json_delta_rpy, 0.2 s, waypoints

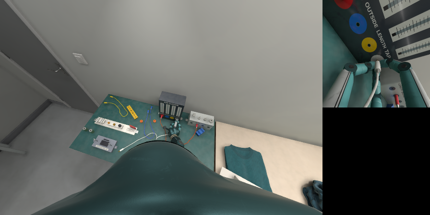R 513 -176 851, 91 -39 -13, -25 -78 58, 3, tips 0 -9 149, 15 8 149, -2 1 147. Base. Camera 100 -5 1713, 55 -4 -83, -7 -100 0

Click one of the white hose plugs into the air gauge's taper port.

{"arm": {"position": {"x": 3.9, "y": -1.3, "z": 0.0}, "rotation": {"roll": -0.1, "pitch": -0.1, "yaw": 0.0}, "grip": 0.08, "thumb": {"thumb_x": 0.0, "thumb_y": 20.7, "thumb_z": -13.8}, "index": {"index_x": -20.8, "index_y": -20.9, "index_z": -16.9}, "middle": {"middle_x": 19.8, "middle_y": -10.9, "middle_z": -16.8}}, "base": {"forward": 0.2, "left": 0.0, "turn_left": 0.0}}
